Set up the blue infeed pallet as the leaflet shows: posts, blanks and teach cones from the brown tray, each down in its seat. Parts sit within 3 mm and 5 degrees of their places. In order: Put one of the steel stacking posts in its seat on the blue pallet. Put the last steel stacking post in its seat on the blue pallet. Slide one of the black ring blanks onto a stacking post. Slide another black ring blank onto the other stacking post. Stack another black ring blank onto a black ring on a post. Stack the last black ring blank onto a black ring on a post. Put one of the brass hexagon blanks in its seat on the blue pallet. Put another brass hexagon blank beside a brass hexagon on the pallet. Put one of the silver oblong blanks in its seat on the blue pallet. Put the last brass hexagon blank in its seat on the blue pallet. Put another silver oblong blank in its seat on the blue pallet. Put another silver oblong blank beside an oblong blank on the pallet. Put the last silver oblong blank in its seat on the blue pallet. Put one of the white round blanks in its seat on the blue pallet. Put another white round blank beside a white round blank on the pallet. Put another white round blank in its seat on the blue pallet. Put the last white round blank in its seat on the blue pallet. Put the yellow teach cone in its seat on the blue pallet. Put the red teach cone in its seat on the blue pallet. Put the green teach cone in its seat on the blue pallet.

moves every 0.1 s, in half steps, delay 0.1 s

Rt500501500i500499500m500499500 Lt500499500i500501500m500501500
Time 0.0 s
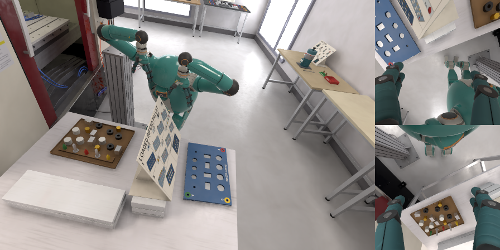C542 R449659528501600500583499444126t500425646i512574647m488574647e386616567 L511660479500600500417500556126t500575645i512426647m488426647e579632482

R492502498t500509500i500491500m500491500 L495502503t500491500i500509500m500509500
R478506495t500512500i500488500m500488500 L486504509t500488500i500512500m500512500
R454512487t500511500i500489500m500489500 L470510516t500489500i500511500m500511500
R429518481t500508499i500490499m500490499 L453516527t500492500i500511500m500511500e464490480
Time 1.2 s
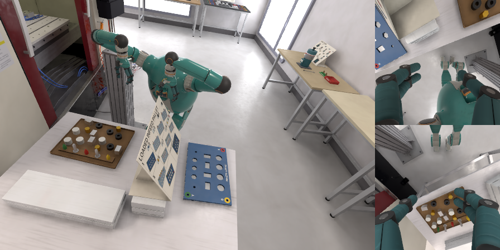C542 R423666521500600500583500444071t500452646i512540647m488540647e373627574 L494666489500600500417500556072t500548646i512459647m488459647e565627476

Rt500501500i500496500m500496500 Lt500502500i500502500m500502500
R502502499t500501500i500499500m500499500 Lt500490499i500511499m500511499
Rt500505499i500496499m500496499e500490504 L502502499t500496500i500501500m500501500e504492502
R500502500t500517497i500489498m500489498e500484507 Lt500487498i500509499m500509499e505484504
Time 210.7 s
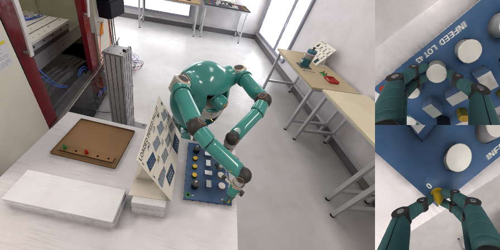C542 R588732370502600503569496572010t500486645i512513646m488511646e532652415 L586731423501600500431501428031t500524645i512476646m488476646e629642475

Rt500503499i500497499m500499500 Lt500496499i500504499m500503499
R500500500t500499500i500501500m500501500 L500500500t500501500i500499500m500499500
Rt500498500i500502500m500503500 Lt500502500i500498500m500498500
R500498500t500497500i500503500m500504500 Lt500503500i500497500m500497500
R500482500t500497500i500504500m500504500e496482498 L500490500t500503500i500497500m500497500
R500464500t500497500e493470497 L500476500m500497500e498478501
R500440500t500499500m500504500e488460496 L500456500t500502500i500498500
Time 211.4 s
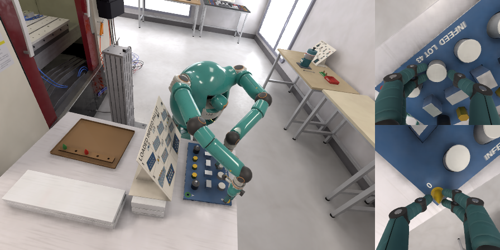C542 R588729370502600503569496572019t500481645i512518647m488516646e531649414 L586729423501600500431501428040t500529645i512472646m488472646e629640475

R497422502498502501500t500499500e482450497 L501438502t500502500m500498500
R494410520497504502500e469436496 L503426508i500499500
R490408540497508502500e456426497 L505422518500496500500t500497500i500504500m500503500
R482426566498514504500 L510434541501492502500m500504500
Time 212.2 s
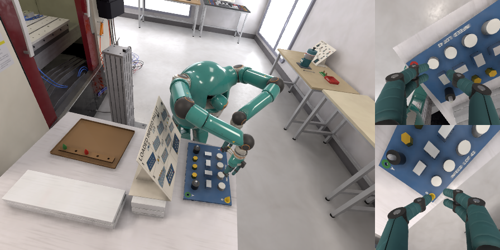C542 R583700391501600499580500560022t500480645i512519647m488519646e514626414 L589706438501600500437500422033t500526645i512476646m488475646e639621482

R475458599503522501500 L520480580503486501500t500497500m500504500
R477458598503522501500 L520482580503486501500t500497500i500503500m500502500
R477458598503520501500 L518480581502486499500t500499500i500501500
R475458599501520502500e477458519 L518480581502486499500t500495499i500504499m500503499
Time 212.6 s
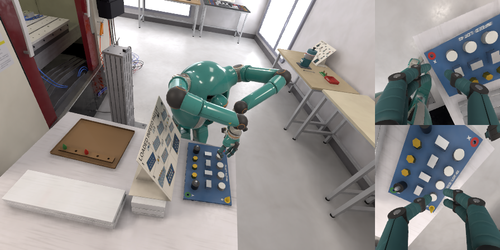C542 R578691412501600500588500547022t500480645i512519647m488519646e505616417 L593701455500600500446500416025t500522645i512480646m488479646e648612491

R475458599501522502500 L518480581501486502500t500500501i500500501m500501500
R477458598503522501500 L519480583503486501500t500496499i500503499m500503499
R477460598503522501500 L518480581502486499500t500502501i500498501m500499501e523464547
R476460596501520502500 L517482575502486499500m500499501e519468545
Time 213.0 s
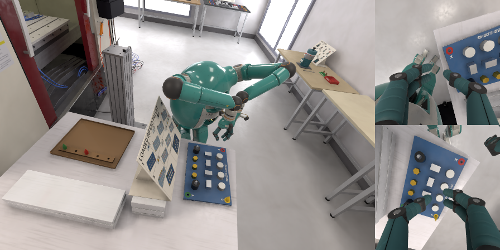C542 R573682434501600500595499532022t500480645i512519647m488519646e500608421 L597697473500600500455500411021t500519645i512482646m488481645e655605500

R477460590501518502500 L516484566502488499500e520474542
R483472567501516502500 L511490547503492501500i500499500
R491482541502510499500 L508492528500494500500
R496492519503504501500 L503498512
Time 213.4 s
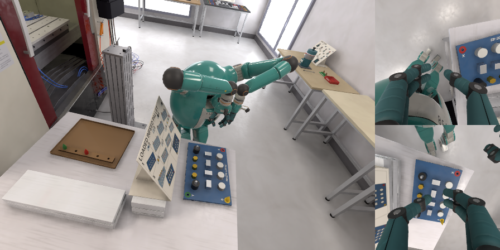C542 R568674451500600499598500520022t500480645i512519647m488519646e499600426 L599694486500600500463500407024t500521646i512480647m488479647e659599509

hold
L500500500
hold
hold
B496497498
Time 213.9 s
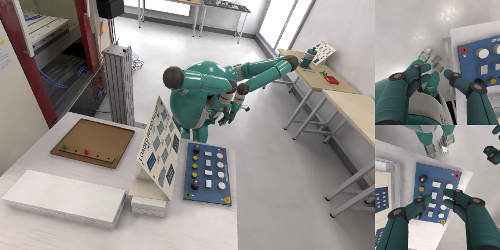C542 R568673452500600500598500519022t500480645i512519647m488519646e499599426 L600694487500600500463500407024t500521646i512480647m488479647e660598511

B491492494
B484486489
B477481485
B471476482
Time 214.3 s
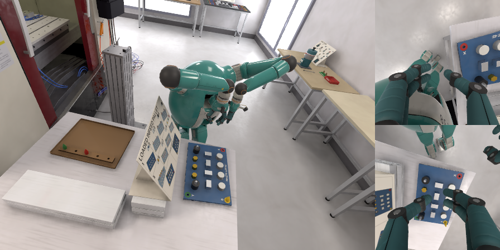C542 R563674453500600501599500517022t500480645i512519647m488519646e493599428 L595694487500600500462500408024t500521646i512480647m488479647e655598510

B467473479
B462469476
B459467474
B458466474
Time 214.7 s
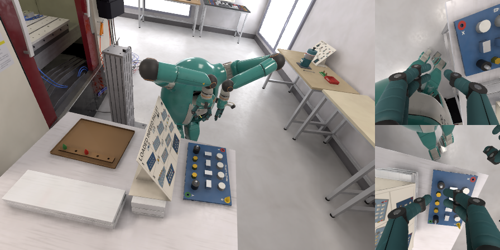C542 R541674459500600501599500511022t500480645i512519647m488519646e470599439 L575694491500600500456500410024t500521646i512480647m488479647e636598510

B457465473
B457465473
B458466473
B461468475
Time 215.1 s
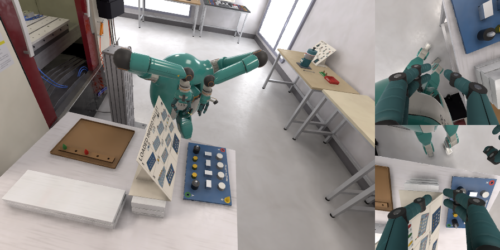C542 R512673469500600501600500503022t500480645i512519647m488519646e440599454 L549694498500600500449500414024t500521646i512480647m488479647e612598512

B466472478
B470475481
B475479484
B482485488
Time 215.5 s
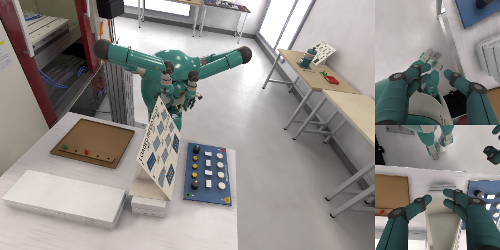C542 R489673479500600500600500496022t500480645i512519647m488519646e416599469 L527694505500600500443500418024t500521646i512480647m488479647e591598515

L502500499 B488490492
B494495496
B499497498
B502495497
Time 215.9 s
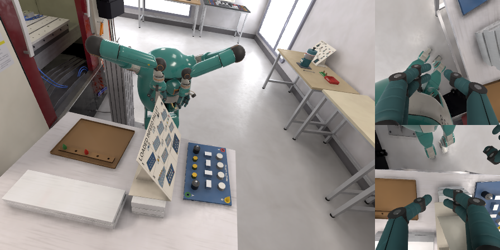C542 R480673483500600500600500493022t500480645i512519647m488519646e407599475 L519694508500600500441500419024t500521646i512480647m488479647e583598516

B504489494
B505484490
L494500499502500499500 B506479487
B507475485
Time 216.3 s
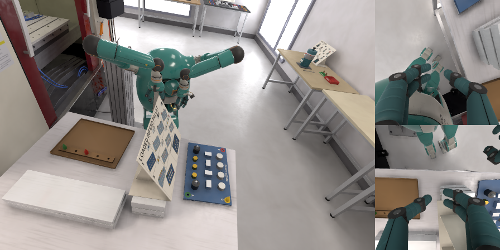C542 R476673481500600500600500492022t500480645i512519647m488519646e402599474 L516694505500600500440500420024t500521646i512480647m488479647e579598512

B508472483
B508469480
B509466478
B510464478
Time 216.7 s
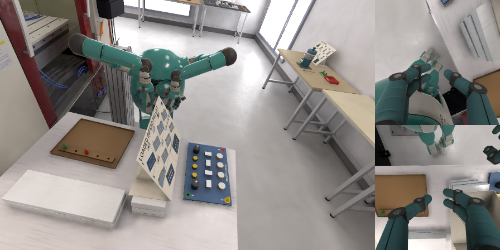C542 R461673475500600500599500487022t500480645i512519647m488519646e387599472 L502694497500600500436500424024t500521646i512480647m488479647e566598500

B510463478
B511462477
B511463476
B510464477
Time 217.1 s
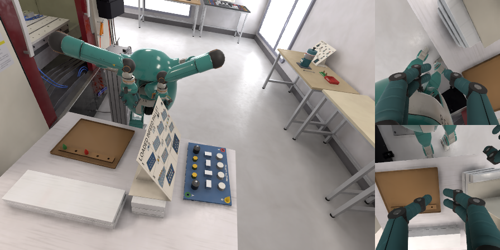C542 R441673468500600500598500480022t500480645i512519647m488519646e367599470 L483694487500600500430501428024t500521646i512480647m488479647e547598486

B509465478
B509467480
B509470481
B508473483
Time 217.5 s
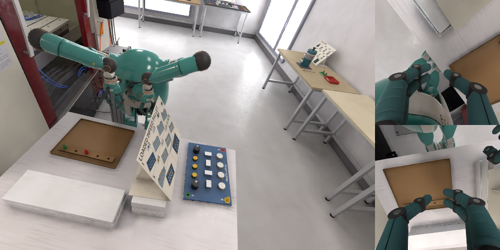C542 R421673463500600500596500473022t500480645i512519647m488519646e348599470 L464694480501600500426501433024t500521646i512480647m488479647e528598474

B507477486
B505481488
B504486491
B503491494
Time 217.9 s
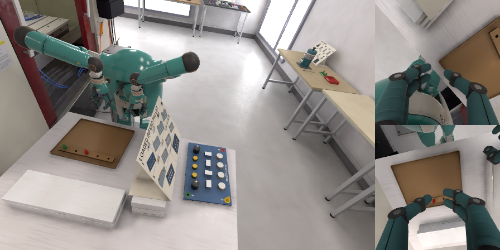C542 R407674460501600500595500469022t500480645i512519647m488519646e334599470 L451694475501600500423501436024t500521646i512480647m488479647e515598467

B501496497
hold
hold
hold
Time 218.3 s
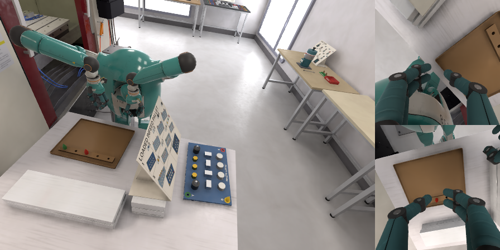C542 R404674459500600500595500468022t500480645i512519647m488519646e331599471 L448694474501600500422501437024t500521646i512480647m488479647e512598465

hold
R490508495500502500500 L486504490500498500500
R478516488500506500500 L472506478500494500500
R462528477500510500500 L451512460500488500500
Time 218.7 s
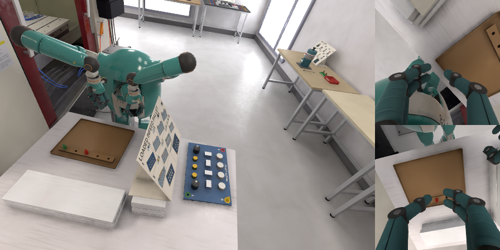C542 R403674459500600500595500467022t500480645i512519647m488519646e331600471 L448694473500600500423500437024t500521646i512480647m488479647e511599464

R445538466500514500500 L434516445500484500500
R433548462500516500500 L422520436500482500500
R429550459500518500500 L417522432500482500500
R431550458500518500500e458528524 L418522434498482501500
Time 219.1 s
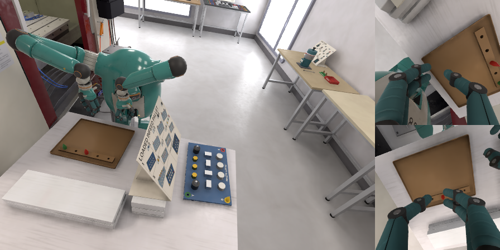C542 R392682453500600501591500458022t500480645i512519647m488519646e322606474 L434697462501600501430501429024t500521646i512480647m488479647e499603459

R431550458500518500500 L419520433498482501500
R432550460498518501500 L419520433498482501500
R431552458498518501500 L419522433498482501500
R431550458498518501500 L419520433498482501500
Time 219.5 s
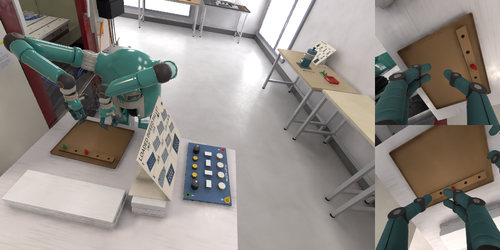C542 R377693444500600501584500446022t500480645i512519647m488519646e314613478 L417702447501600501440501420024t500521646i512480647m488479647e483612454

R431550458500518500500 L419520433498482501500
R435556461499518498500 L421524434498482501500
R441562464497516499500 L422530436498482501500
R455570474498512501500e500524488 L434548447498486501500
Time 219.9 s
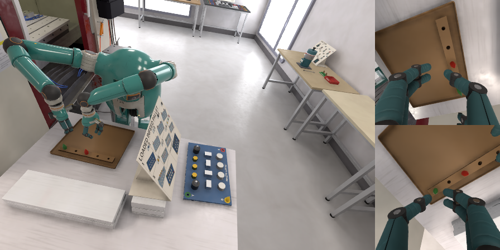C542 R360707434501600501575500434022t500480645i512519647m488519646e308621481 L397707431501600501453501412024t500521646i512480647m488479647e461627454

R472574482498508501500e504520483 L451564460497490502500
R487558491 L473560477497494502500
R496536498 L491542489
R501520502500500500500 L499524498
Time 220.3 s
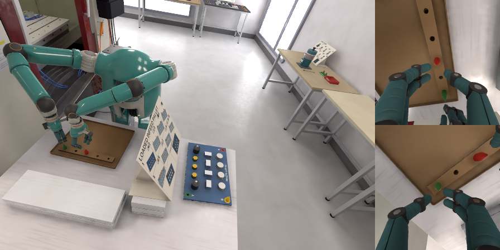C542 R355719431500600500572500431022t500480645i512519647m488519646e309624478 L389718424500600501459501409024t500521646i512480647m488479647e452638457

hold
hold
L502500499
hold
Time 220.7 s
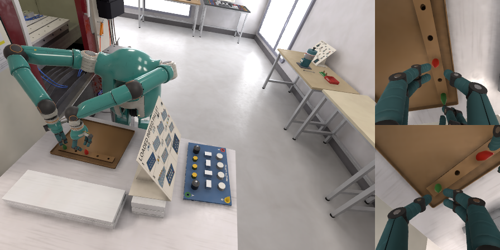C542 R355722431500600500572500431022t500480645i512519647m488519646e309625478 L388721424500600500459500409024t500521646i512480647m488479647e451640457

hold
hold
R501508502 L499512503
R502520503 L500526504
R501538502 L499544503
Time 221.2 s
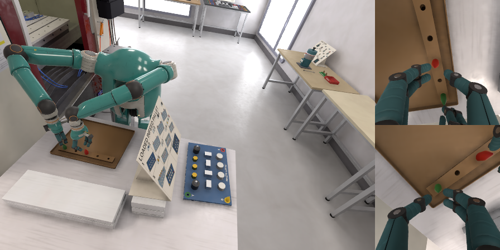C542 R355722431500600500572500431022t500480645i512519647m488519646e309626477 L389722424500600500459500409024t500521646i512480647m488479647e451640457

R500548500t500503500i500496500m500497500 L500554500500498500500t500495500i500504500m500504500
R500542500i500495500m500496500 L498548501i500505500m500505500
R500528500t500503500i500495500 L500532500t500495500i500505500m500505500
Rt500503501i500495500m500496501 L501516502t500495500i500505500m500505500
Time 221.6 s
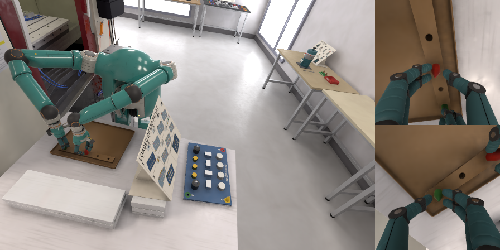C542 R355732431500600500572500431016t500483645i512515647m488516646e311630474 L388732424500600500460500409017t500517646i512483647m488483647e450648458

R500504500t500503501m500496501 Lt500496500i500501500m500505500
Rt500501500i500500499m500496500 Lt500497499i500503499m500502499
Rt500504498i500496498m500497498 Lt500493497i500506498m500504498
Rt500509496i500492497m500494497 Lt500489495i500510496m500507497
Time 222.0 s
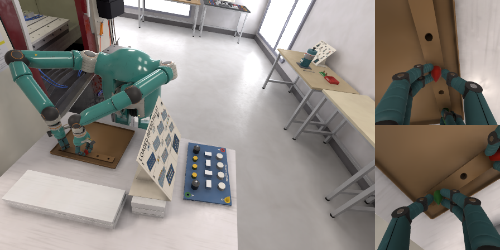C542 R355733431500600500572500431013t500484646i512514647m488514647e311630474 L389734425500600500460500409013t500515646i512484647m488486647e450649458

Lt500489495i500510496m500507497
Rt500509497m500494498 Lt500489495i500511496
Lt500491496i500509497m500504498
R500498500t500509496i500492497 L499498498t500493497i500508497m500503499
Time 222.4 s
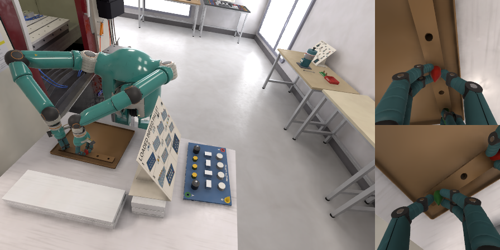C542 R355733431500600500572500431011t500485645i512513646m488513646e311630474 L389734425500600500460500409010t500513645i512485646m488488645e450649458

R500486500m500493497 L499488498
R500468500 L500474500
R500440500e496470517 L500450500
R501418502501502502500 L501432502
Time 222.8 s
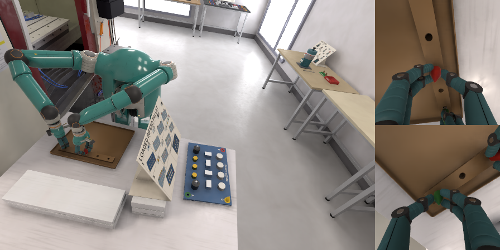C542 R355729431500600500572500431010t500485645i512513646m488513646e310629475 L389731424500600500460500409010t500513645i512484646m488488646e450647457

R502404506501504502500 L505416504
R503400512500508500500 L509410511e521430496
R507402522500516500500t500510496i500491497m500493497 L518416529503502501500e533424496
R509404530501522502500t500512495i500490496m500492497 L531428545
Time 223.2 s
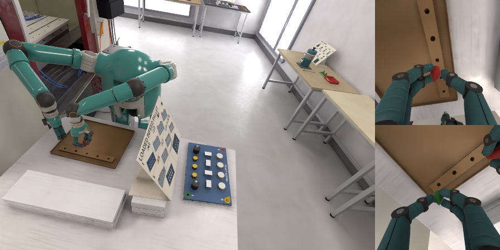C542 R355710433500600500570500428010t500485645i512513646m488513646e307621482 L389714426500600499460499408010t500513645i512484646m488488646e454634456

R511404536501526502500i500489496m500491497 L541438557502502499500t500492497i500509497
R512406537503528501500 L543448565t500491496i500510496m500504498
R510406539502528499500 L543454565502502499500t500489495i500511496m500506498
R509414537500526500500 L540460560502504499500i500512496
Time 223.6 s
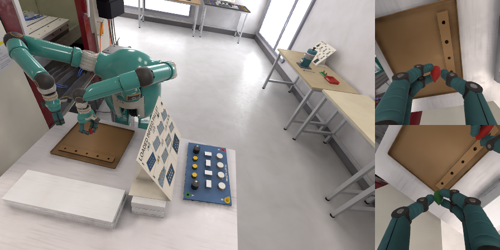C542 R358689440499600500555500417010t500486645i512512646m488513646e305616491 L397700437500600500458500409010t500513645i512484646m488488645e465618455

R507436526501520502500 L531470545
R505460516503512501500e504484510 L519482526
R503482505 L509492511t500491496i500510496m500504498
Lt500493497i500509497m500502499
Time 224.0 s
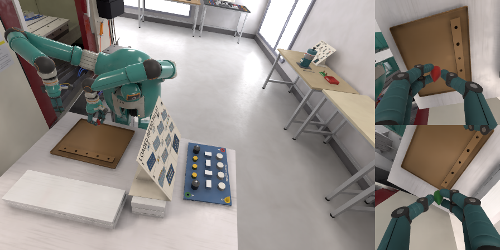C542 R359674446500600500542500409010t500486645i512512646m488513646e304613496 L404693447500600500457500410009t500513645i512485647m488488645e473609457

R500500500500500500500
hold
hold
B499502501
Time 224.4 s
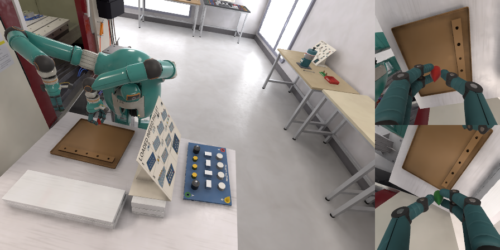C542 R360673446500600500541500409010t500486645i512512646m488513646e304612496 L404693447500600501457501410010t500513645i512485647m488487645e473609457

B498505503
B497509505
Lt500492497i500510496m500504499 B495512507
B494515508
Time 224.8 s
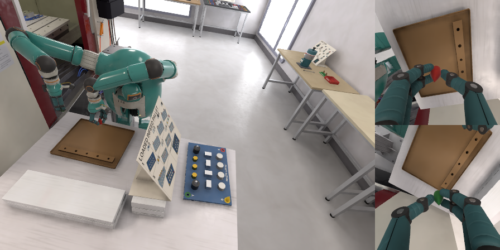C542 R362673446500600500542500409010t500486645i512512646m488513646e306612496 L407693448500600501457501410010t500513645i512485647m488487645e476609458

B493518510
Lt500491496 B492522512
R500500500 B490525514
B489527516
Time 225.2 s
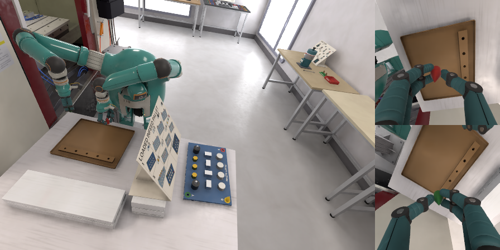C542 R372673448500600500545500411010t500486645i512512646m488513646e315612496 L417693451500600501460501408010t500513645i512485646m488488646e485609463

B488529517
L498500501 B488532518
B487534519
B486535520
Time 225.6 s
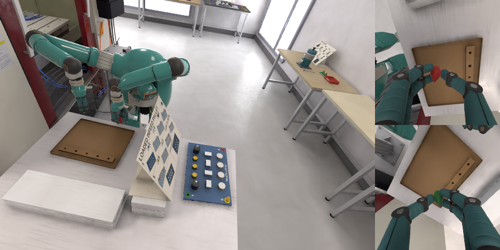C542 R389673450500600500549500413010t500486645i512512646m488513646e330612496 L433693456500600501465501406010t500513645i512485646m488488646e501609471

B485536521
B485537521
B485538522
B485539522
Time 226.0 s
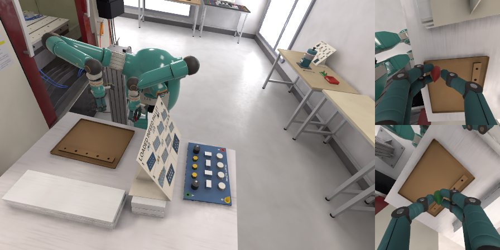C542 R410673455500600500555500416010t500486645i512512646m488513646e348612496 L454693463500600501471501404010t500513645i512485646m488488646e521609483

B484539522
B484539522
B485538522
B485537521
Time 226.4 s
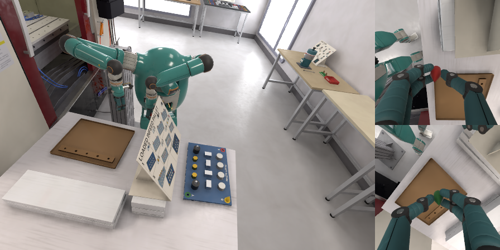C542 R435673462500600500561500421010t500486645i512512646m488513646e372612499 L478693474500600501478501402010t500513645i512485646m488488646e545609500

B486536521
B486534520
B487533519
B488531517
